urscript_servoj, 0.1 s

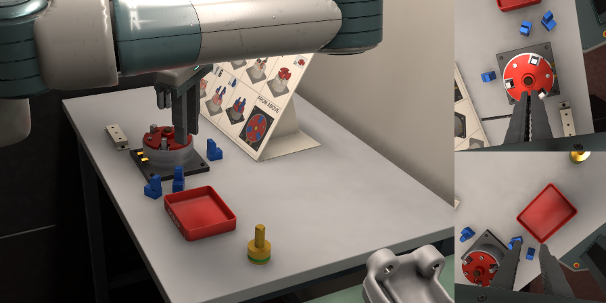R joints 93 26 -103 129 -101 75 -10, 448 -41 180, 7 10 -99, -91 -41 -10, 32. L joints 72 40 -79 118 77 -95 150, 520 164 152, 0 -2 -100, -96 29 -1, 4. Torso joints 834. Base. Camera -148 -961 735, 53 70 -48, 80 -60 1
servoj([1.6221, 0.4512, -1.7898, 2.2494, -1.7557, 1.3041, -0.1729]) # right
rq_move(192) # right
servoj([1.2500, 0.6894, -1.3712, 2.0618, 1.3471, -1.6583, 2.6154]) # left
rq_move(246) # left
set_torso([0.834])
set_base([0.000, 0.000, 0.0000])

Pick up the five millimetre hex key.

servoj([1.5901, 0.5278, -1.7249, 2.3122, -1.9545, 1.1153, -0.4167]) # right
rq_move(202) # right
servoj([1.2617, 0.7070, -1.3620, 2.0498, 1.3994, -1.6070, 2.1701]) # left
rq_move(255) # left
set_base([0.000, 0.000, 0.0005])
